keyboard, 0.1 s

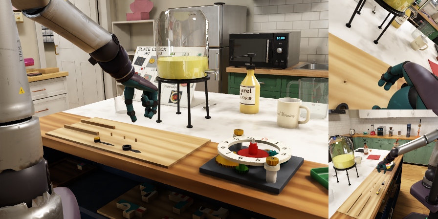R -75 245 896, 1 100 0, 74 -1 67, 37, tips 15 21 124, 24 73 125, 6 73 125, -10 40 66, -21 39 60. Base. Camera 359, -1 25 97, 100 3 0

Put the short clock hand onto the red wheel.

> a11 f10 w1 q1
